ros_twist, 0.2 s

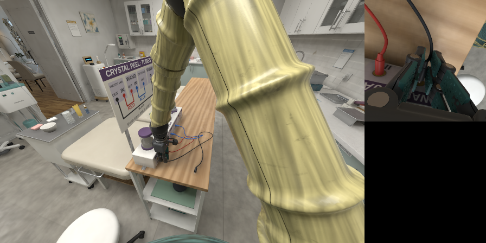R 600 11 52, 0 -1 -100, -90 43 0, 12. Base. Camera 137 -16 622, 81 -14 -57, -17 -99 0

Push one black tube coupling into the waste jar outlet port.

twist: {linear: {x: 0.009, y: 0.024, z: 0.002}, angular: {x: 0.00, y: 0.00, z: 0.00}}
gripper: {position: 0.000}
cmd_vel: {linear: {x: 0.000, y: 0.000}, angular: {z: 0.00}}
